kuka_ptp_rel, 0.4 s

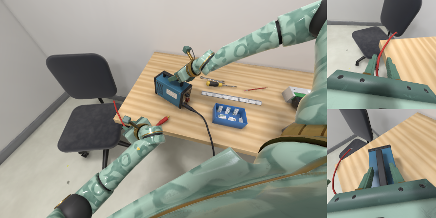R joints -53 125 26 108 28 -15 -93, 560 -311 1010, 68 29 -67, 40 -92 1, 45. L joints 32 -4 -70 88 12 -127 -49, 457 -10 897, 76 34 -55, 42 -91 1, 28. Torso joints 377. Camera 120 -34 1406, 55 -27 -79, -44 -90 0

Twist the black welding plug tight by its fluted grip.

R: PTP_REL {A1 7.03, A2 0.53, A3 -5.57, A4 3.12, A5 1.95, A6 0.75, A7 -0.82}
L: PTP_REL {A1 0.14, A2 1.25, A3 -2.42, A4 -4.20, A5 -1.50, A6 5.09, A7 1.88}
